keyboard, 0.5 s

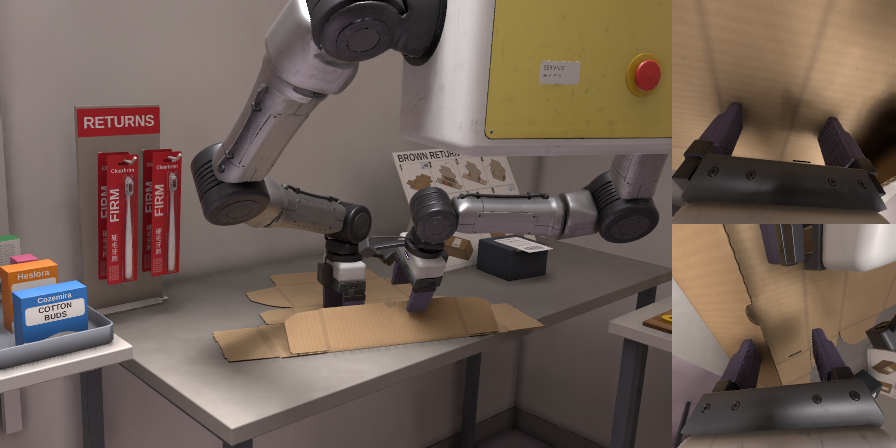R 150 425 1293, -14 92 38, -32 -40 86, 64. L 29 482 1337, 0 100 0, 35 0 -94, 94. Base. Camera 496, 1 23 97, 100 -4 0

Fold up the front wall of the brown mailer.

R> a3 f14 w7 i1 j1 x1
